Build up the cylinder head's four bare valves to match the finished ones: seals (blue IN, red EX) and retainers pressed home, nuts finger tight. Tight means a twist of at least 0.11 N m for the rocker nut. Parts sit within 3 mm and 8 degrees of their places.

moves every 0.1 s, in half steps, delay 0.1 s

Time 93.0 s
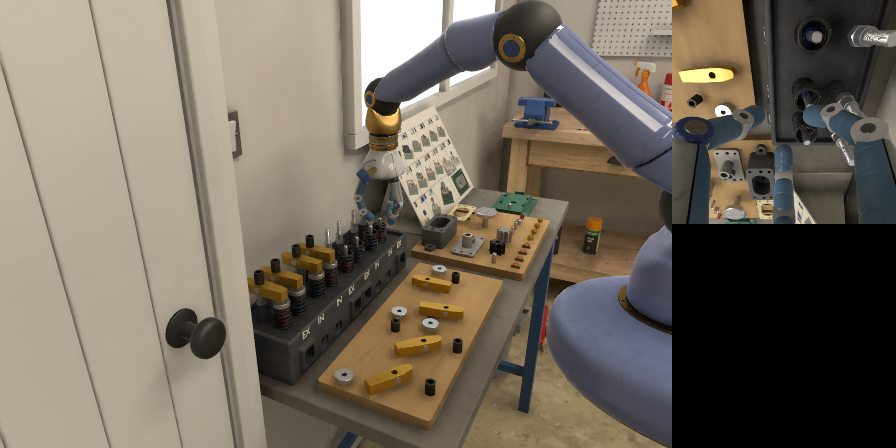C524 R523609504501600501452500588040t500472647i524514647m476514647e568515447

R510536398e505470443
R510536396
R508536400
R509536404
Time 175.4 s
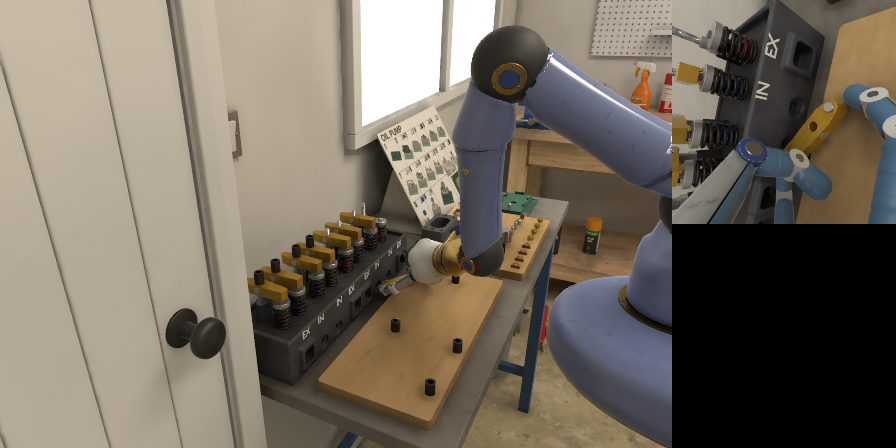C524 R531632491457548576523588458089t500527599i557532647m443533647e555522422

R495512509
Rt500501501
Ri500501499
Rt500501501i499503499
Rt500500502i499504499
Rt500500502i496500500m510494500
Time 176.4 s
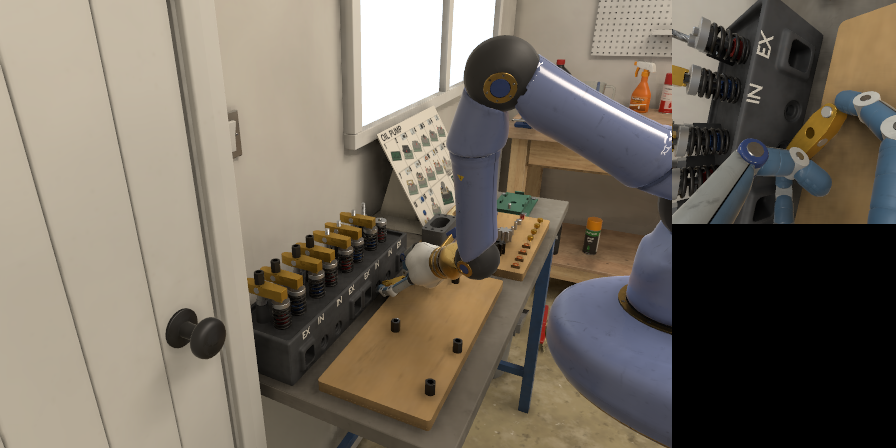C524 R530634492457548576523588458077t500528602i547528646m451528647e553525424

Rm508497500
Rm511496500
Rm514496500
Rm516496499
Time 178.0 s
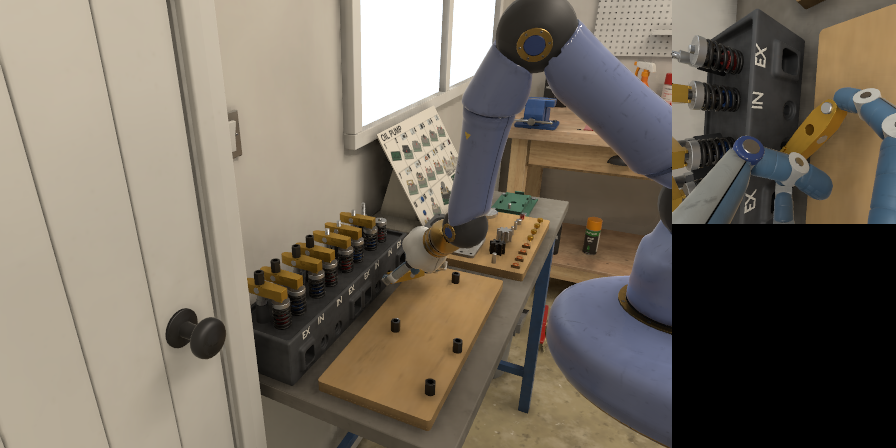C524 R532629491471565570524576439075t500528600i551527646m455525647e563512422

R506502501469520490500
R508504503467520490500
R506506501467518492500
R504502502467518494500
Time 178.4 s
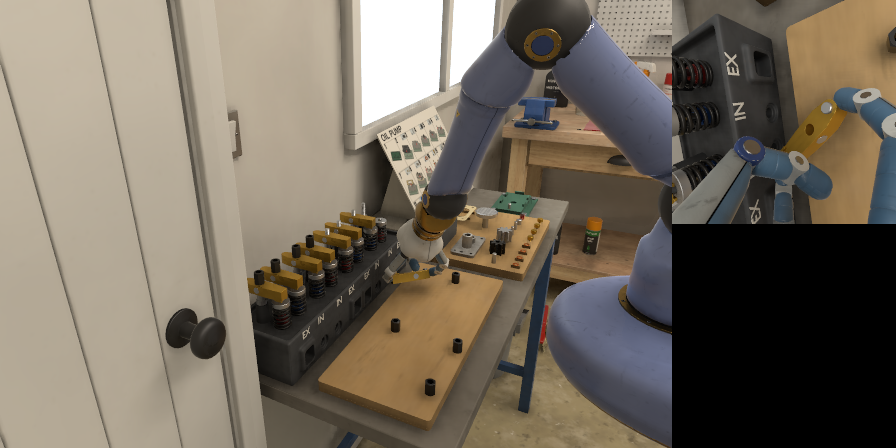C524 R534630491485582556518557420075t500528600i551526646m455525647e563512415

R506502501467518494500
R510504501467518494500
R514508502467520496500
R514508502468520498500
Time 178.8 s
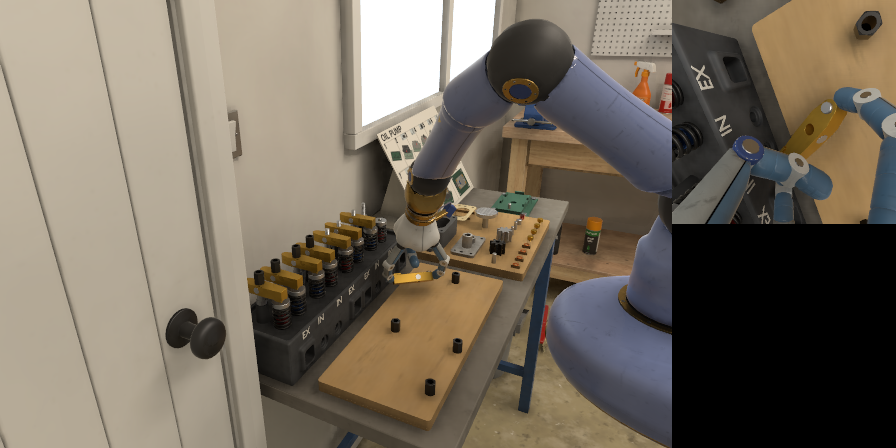C524 R535632491495594533507533406075t500528600i551526646m455525647e555521411

R512506501466518500500
R512506499466518500500
R514508498466518502500
R514508500466520504500
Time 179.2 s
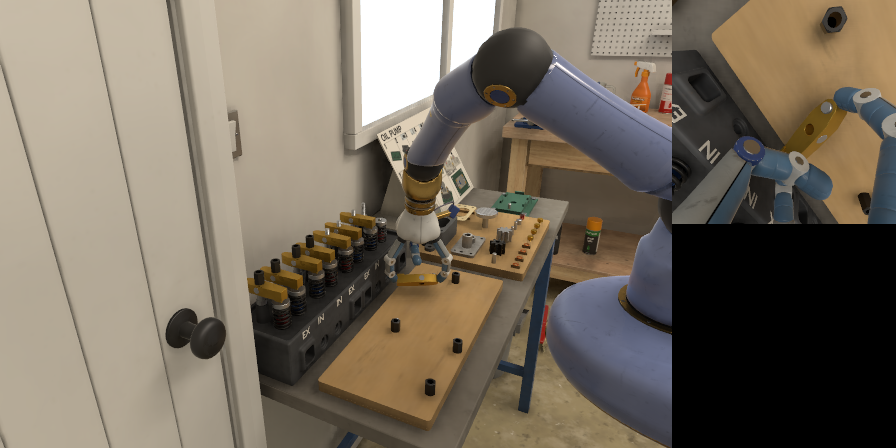C524 R538633490498599513495513401075t500528600i551526646m456525647e554523418

R514506500466520504500
R512508499466518506500
R512508497467518508500
R513508494467518508500
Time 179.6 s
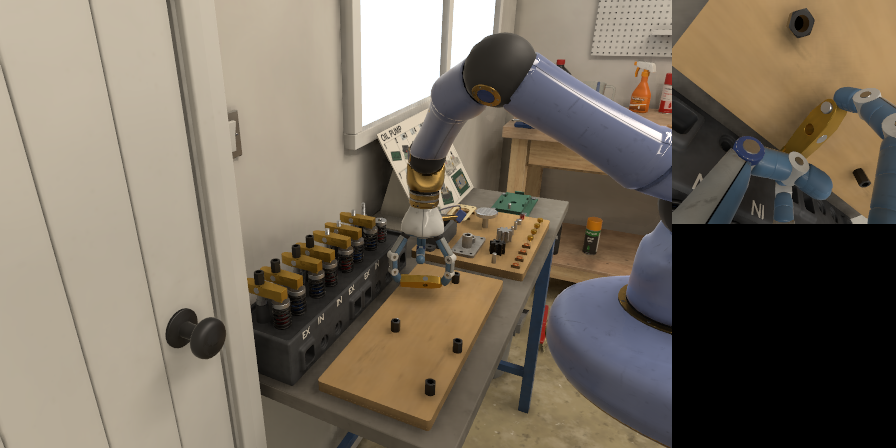C524 R540635489495599489481489402075t500528600i551526646m456525647e555525431

R513508494467518510500
R513508494469518510500
R513510494471518511500
R509518495477514509500
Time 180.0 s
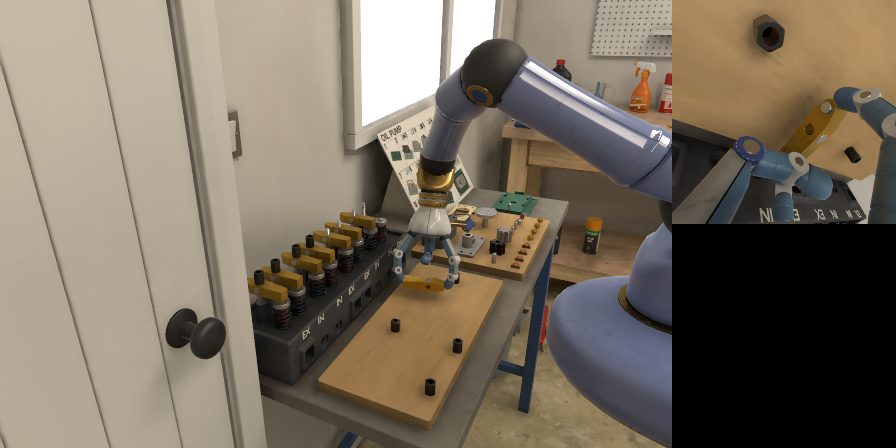C524 R543637487486594468470465411075t500528600i551526646m456525647e557528444

R506524497485508506500
R502524500
R502520500
hold
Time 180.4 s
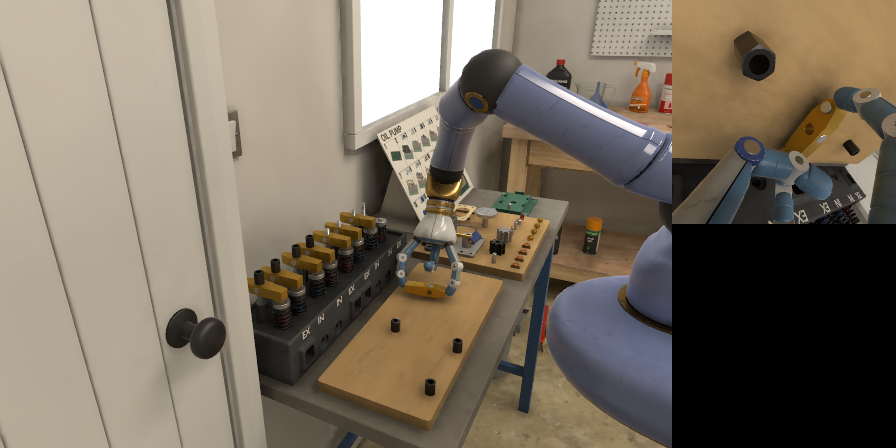C524 R544641486479589458466454418075t500528600i551526646m456525647e558532452

R500502500
hold
hold
Rt500500502i507504500m490506500
Ri512507500m483510499
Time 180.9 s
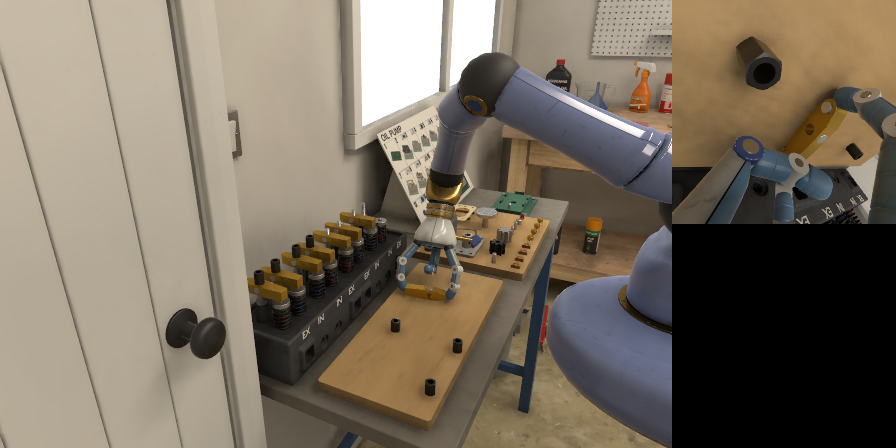C524 R544643486479588458466453418075t500528600i551526646m456525647e558533452

Ri514508499m478512497
Ri507505499m486508498
Ri498501500m499501500
Ri494499501m506497501
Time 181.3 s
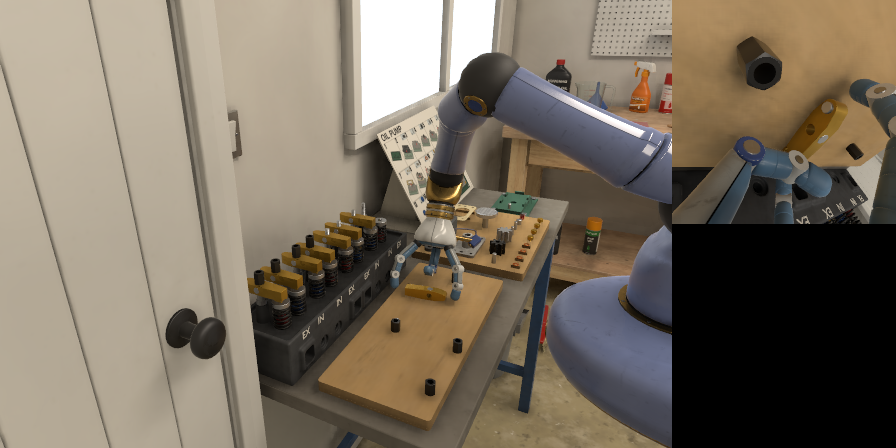C524 R544643486479589458466454418099t500528602i563533645m437536645e558533452

Rt500500498
Rm504498501
Rt500499498
hold
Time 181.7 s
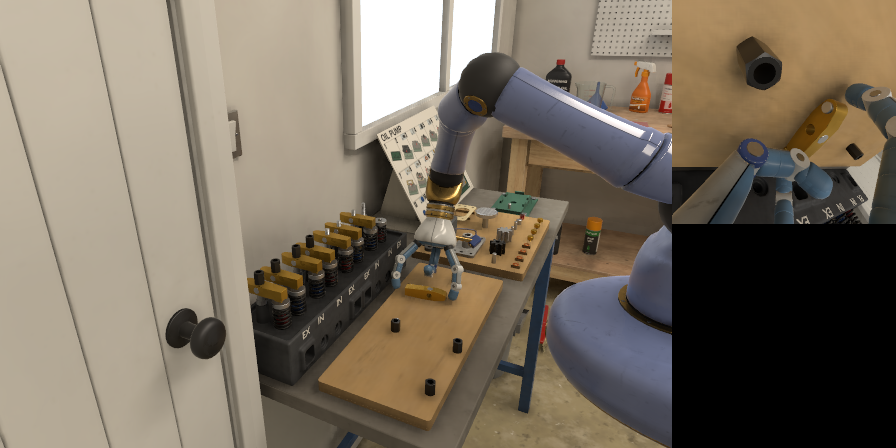C524 R544643486479589458466454418091t500528600i558533646m443533646e558533452

Ri499500500
hold
R500498500t500501500
R500488500502498500500t500501501
R500478500506496499500
R498478500513488494500t500500502
R496484500521480491500t500500502
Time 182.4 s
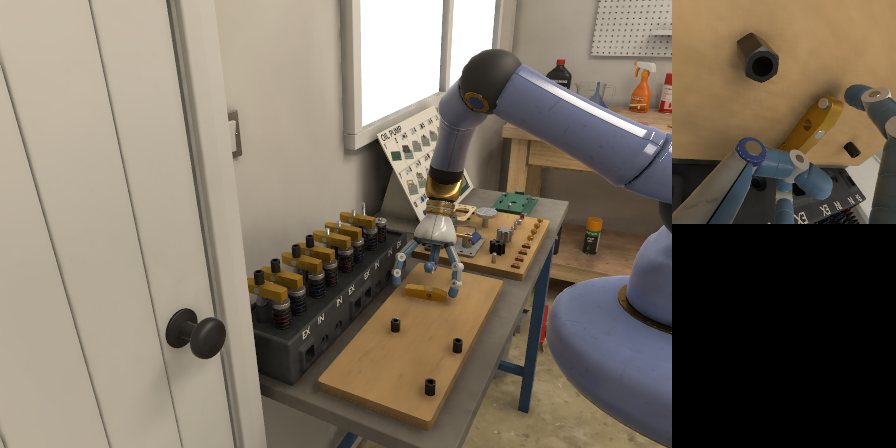C524 R544640486480589460467455417090t500528601i557533646m443533647e559531450

R492488499525474491500e483486444
R494490497527474493500t500500498
R494490497527474493500t500499497
R494488499528474495500
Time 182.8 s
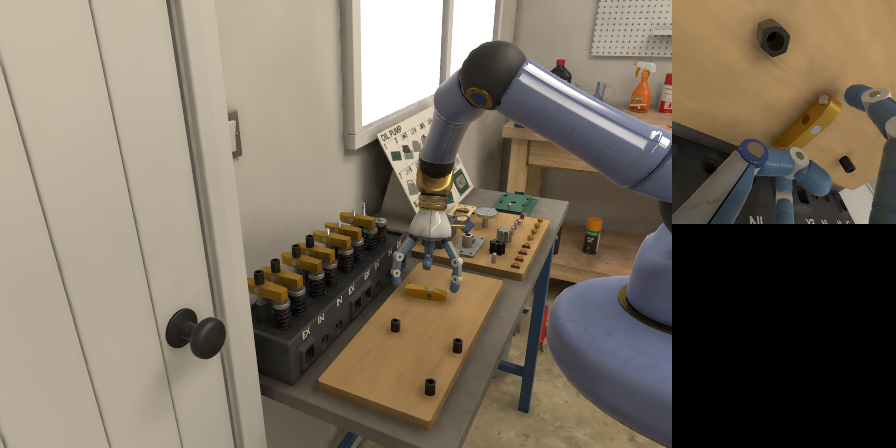C524 R543638487491596473480472406090t500528602i557533646m443533647e556527440

R496490496528476497500
R496490496530476496500t500500499
R495490495530474498500
R495490495528474499500t500501500
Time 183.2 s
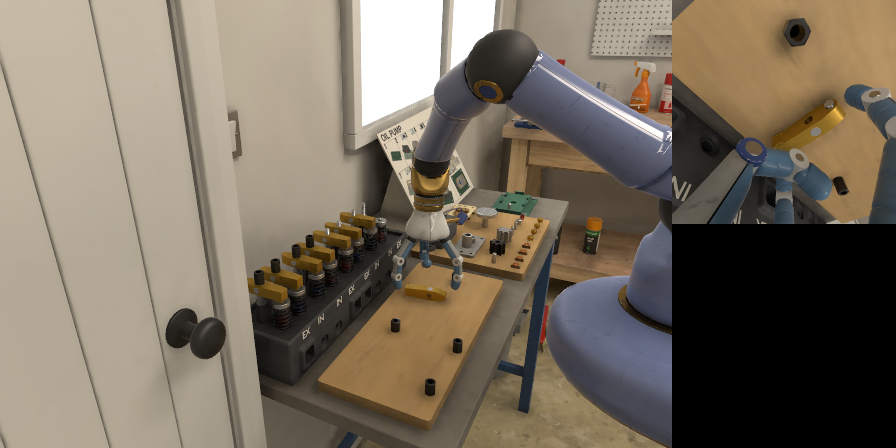C524 R542635487498600495500495400090t500527599i557533646m443533647e556522426

R495490495528476501500t500500501
R495490493529476503500
R495490491527476505500t500500502
R497492490527474505500
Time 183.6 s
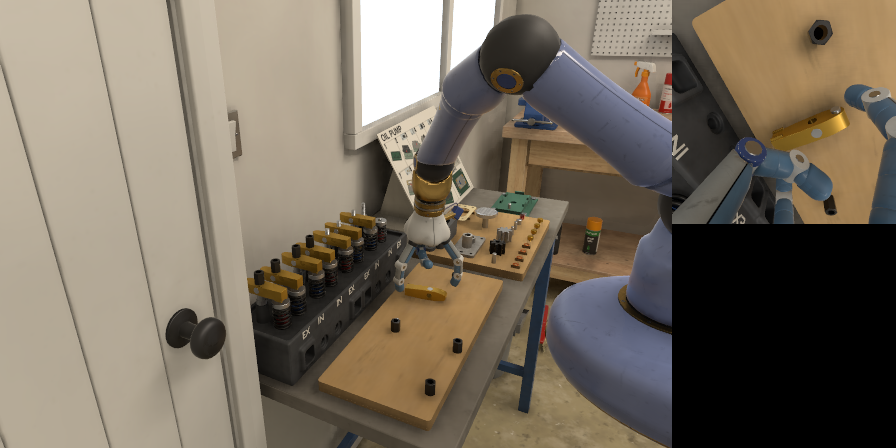C524 R541634486496599513516513402090t500528600i557533646m443533647e557518419

R497492492527474507500t500501502
R497492492527476509500
R499496494523484509500t500500498
R505500493519490506500t500499497
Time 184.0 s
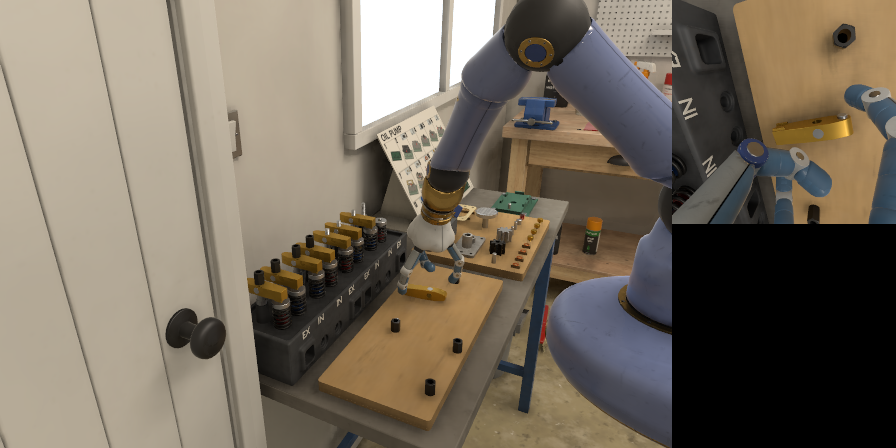C524 R540632485486594532533535412090t500528602i557533646m443533647e567508418

R513506492514494502500
R505494495517494506500
R496482500526496513500
R493486493530504517500
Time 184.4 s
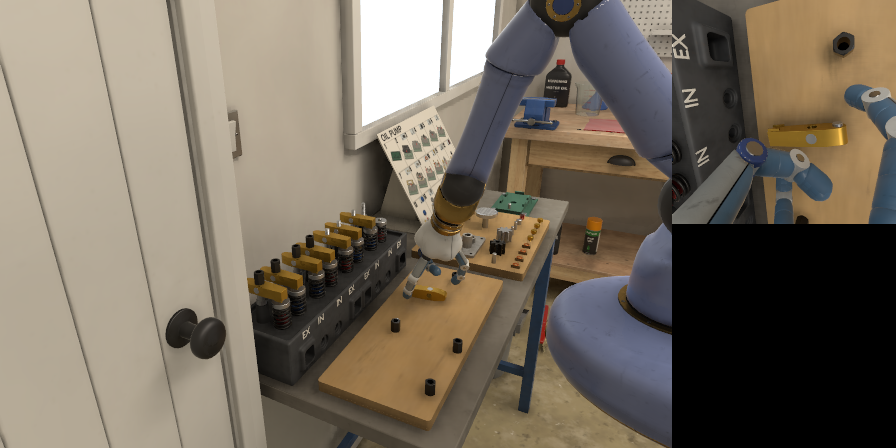C524 R542632484483589541536545418090t500527599i557533646m443533647e577502434

R495496489530514515500t500500501
R499502492526522513500
R504504496523528509500
R504504496521532506500t500501501
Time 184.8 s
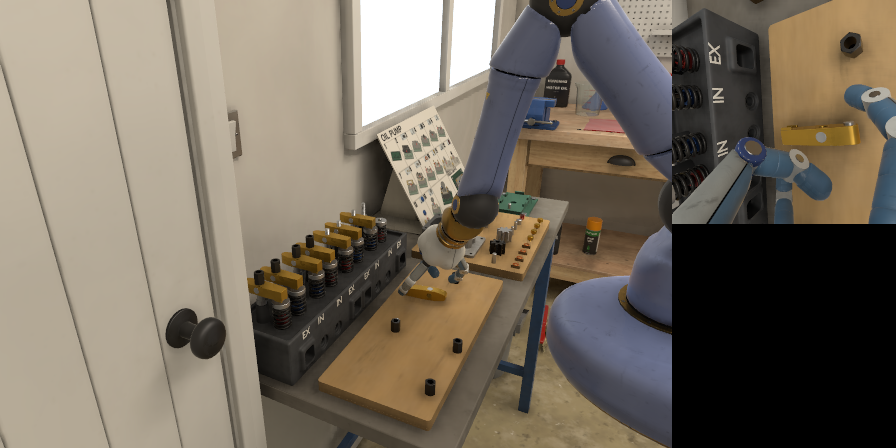C524 R541630483479577561524564427090t500527600i557533646m443533647e576504437

R502504496517534504500t500501502
R502504496516534502500
R502504496516534500500
R500506496516534500500t500499498
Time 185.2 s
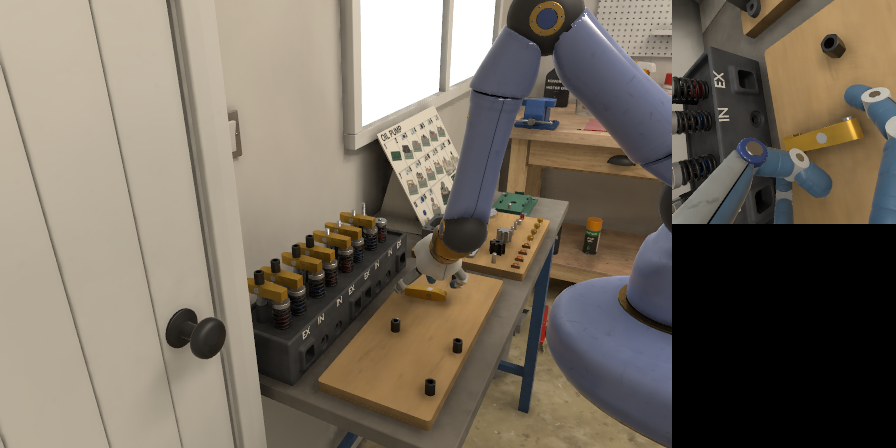C524 R542630483493567574505574433090t500528602i557533646m443533647e568510433

R500506496516534500500t500499497
R500504498516534498500
R500504498516534496500
R498506496516534496500
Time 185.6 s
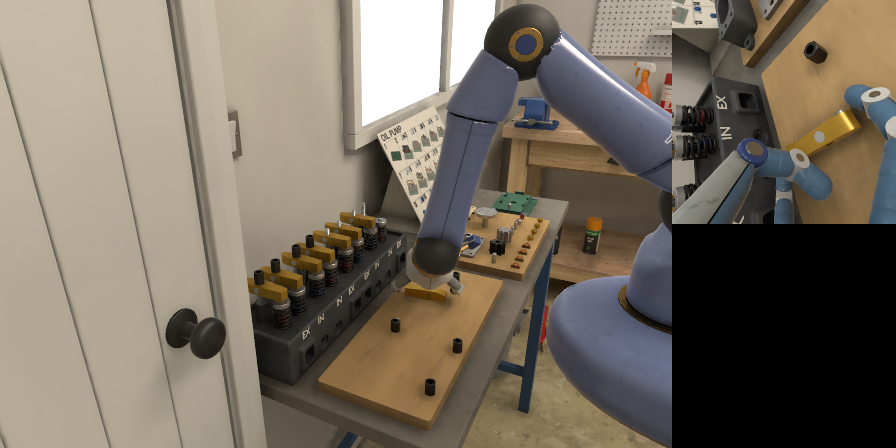C524 R543631482512558581490582443090t500527599i557533646m443533647e560517430

R498504496514530496500e472540503
R498504498510522497500t500500501
R500502500506512497500
hold
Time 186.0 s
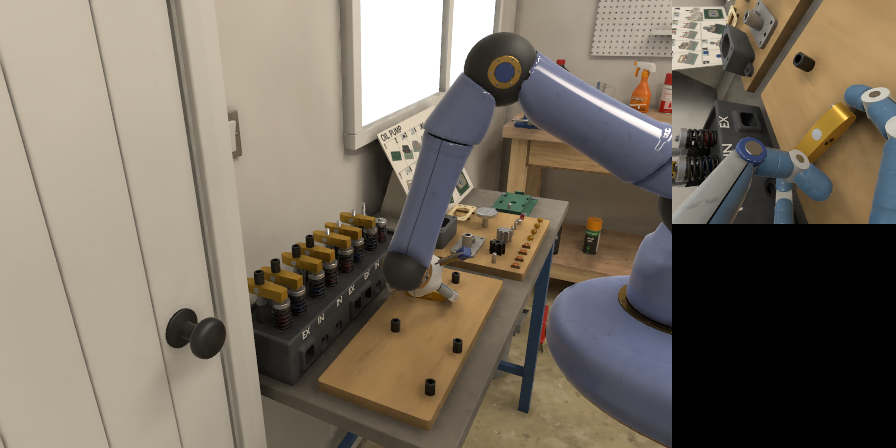C524 R543632482531549581481587454090t500527599i557533646m443533647e554525430

Rt500501501
Rt500501502
R500500500
R500504498
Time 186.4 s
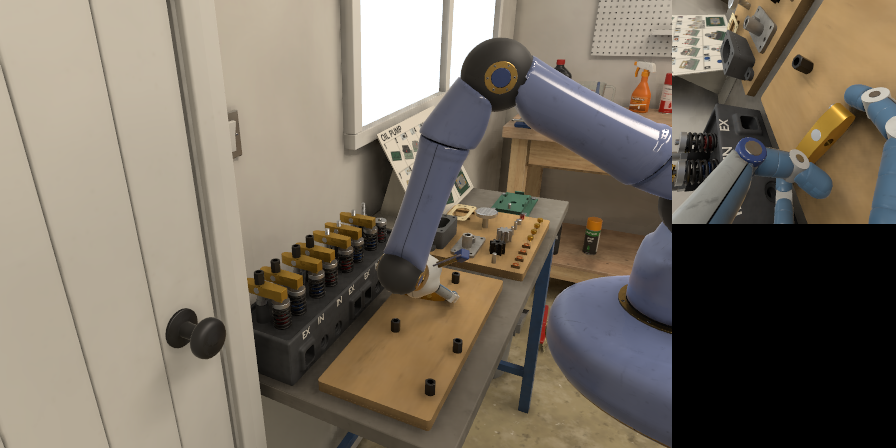C524 R543632482533548581481588456090t500528602i557533646m443533647e554526430

R500508496502498500500t500499498
R500510496
R500508496502498500500t500499498
R500504498500498500500
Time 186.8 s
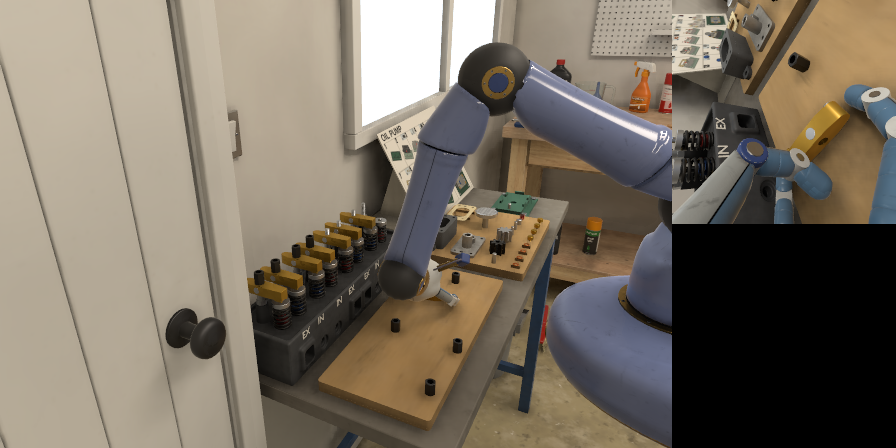C524 R543633481532547582481588456090t500528600i557533646m443533647e553528429

hold
R500500500
hold
Rt500500501i489494501m510494500
Ri482491500
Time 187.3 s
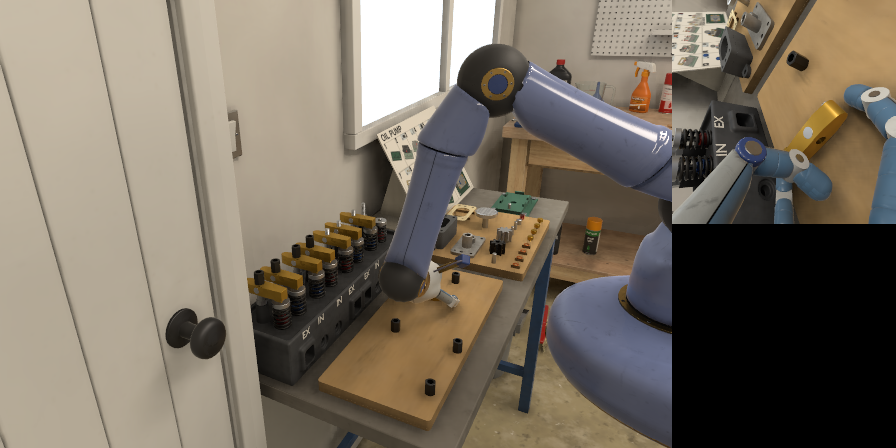C524 R543634481532547582482588456089t500527599i557532646m443533647e552528429

Rt500501502i486492500
Ri495497500
Rt500501502i498500500m507497500
Ri499502499m510496499
